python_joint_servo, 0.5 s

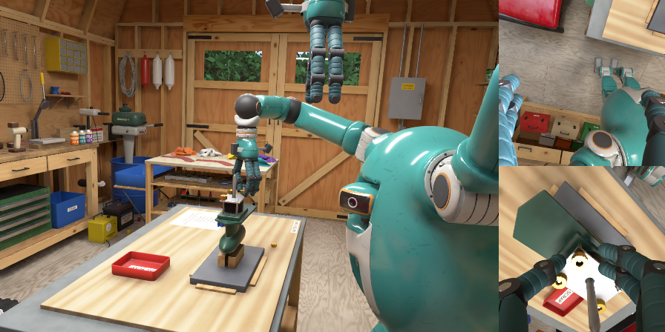R joints 107 64 -77 108 -72 90 125, 423 -150 241, -1 1 -100, -55 84 1, 34, tips 0 -26 146, 12 25 146, -12 26 146. L joints 11 144 30 88 -34 109 -64, 305 316 505, 0 0 -100, 0 -100 0, 126, tips 0 75 145, 12 -74 147, -12 -74 147. Torso joints 475. Base. Camera 384 862 485, 3 -98 -17, -100 -4 5
right.servo_j([1.869, 1.112, -1.345, 1.892, -1.256, 1.564, 2.178])
right.gripper.move(0.034)
right.move_thumb(0.000, -0.026, 0.146)
right.move_index(0.012, 0.025, 0.146)
right.move_middle(-0.012, 0.026, 0.146)
left.servo_j([0.184, 2.505, 0.518, 1.528, -0.585, 1.903, -1.113])
left.gripper.move(0.126)
left.move_thumb(0.000, 0.075, 0.145)
left.move_index(0.012, -0.074, 0.147)
left.move_middle(-0.012, -0.074, 0.147)
torso.move(0.475)
base.move(0.000, 0.000, 0.000)

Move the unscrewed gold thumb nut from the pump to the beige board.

right.servo_j([1.866, 1.115, -1.346, 1.880, -1.258, 1.575, 2.147])
right.gripper.move(0.015)
right.move_thumb(0.000, -0.015, 0.146)
right.move_index(0.012, 0.016, 0.146)
right.move_middle(-0.012, 0.016, 0.146)
